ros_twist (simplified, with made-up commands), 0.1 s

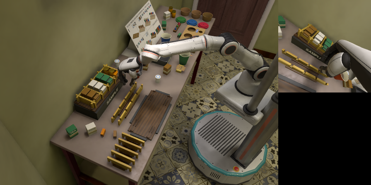R 496 683 164, 0 -2 -100, 91 41 -1, 20, tips 21 46 177, 34 87 178, 9 87 178, -14 57 94, -30 56 85. Base. Camera -298 1282 1188, 50 -44 -75, -64 -77 1

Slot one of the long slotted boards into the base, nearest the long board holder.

twist: {linear: {x: -0.003, y: 0.027, z: -0.203}, angular: {x: 0.00, y: 0.00, z: 0.00}}
gripper: {position: 0.020}
thumb: {thumb_x: 0.000, thumb_y: 0.000, thumb_z: 0.000}
index: {index_x: 0.000, index_y: 0.000, index_z: 0.000}
middle: {middle_x: 0.000, middle_y: 0.000, middle_z: 0.000}
ring: {ring_x: 0.000, ring_y: 0.000, ring_z: 0.000}
little: {little_x: 0.000, little_y: 0.000, little_z: 0.000}
cmd_vel: {linear: {x: 0.000, y: 0.000}, angular: {z: 0.00}}
